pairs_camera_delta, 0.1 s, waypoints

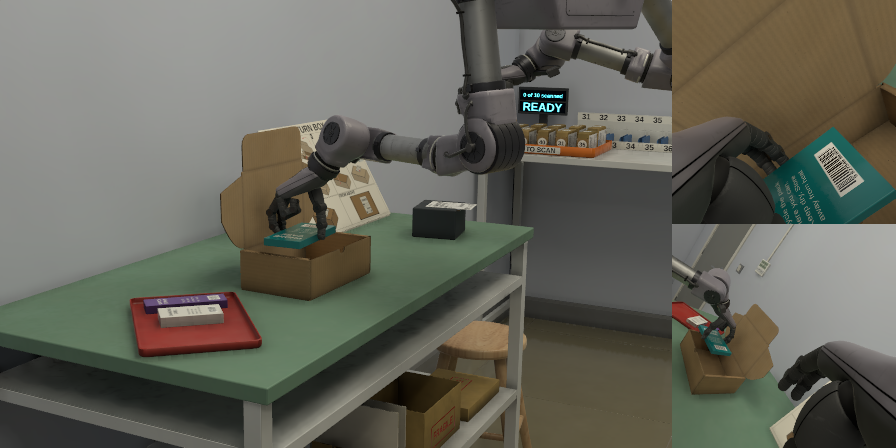R 327 -245 2202, -37 92 11, -90 -33 -27, 74, tips 15 2 124, 25 91 126, 5 91 125, -11 40 66, -27 38 60. L -72 14 1941, 0 98 20, 90 9 -42, 75, tips 15 0 125, 24 -89 125, 5 -90 126, -12 -42 56, -28 -39 51. Base. Camera 1379, 0 -98 -21

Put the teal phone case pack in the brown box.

R: position x=+0 y=-1 z=+0 rotation rx=+0.4 ry=-0.3 rz=-0.4 grip=-1 thumb thumb_x=+0 thumb_y=+1 thumb_z=+0 index index_x=+0 index_y=+0 index_z=+0 middle middle_x=+0 middle_y=+0 middle_z=+0 ring ring_x=+0 ring_y=+0 ring_z=+0 little little_x=+0 little_y=+0 little_z=+0 | L: position x=-1 y=-1 z=+1 rotation rx=+0.3 ry=+0.4 rz=+0.0 grip=-14 thumb thumb_x=+1 thumb_y=-14 thumb_z=+1 index index_x=-1 index_y=+8 index_z=+0 middle middle_x=+0 middle_y=+5 middle_z=+0 ring ring_x=+0 ring_y=+0 ring_z=+0 little little_x=+0 little_y=+0 little_z=+1 | base forward=-1 left=-12 turn_left=-3.7
